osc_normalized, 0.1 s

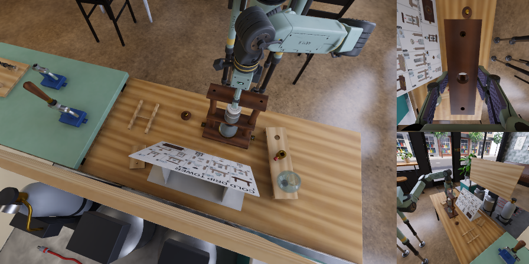R 653 -16 306, 0 1 -100, -100 -1 0, 57. Base. Camera 1025 -12 843, -36 -15 -92, -31 95 -3

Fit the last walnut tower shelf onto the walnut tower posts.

[-0.001, 0.002, -0.024, 0.000, 0.000, 0.000, 0.20, 0.000, 0.000, 0.000]
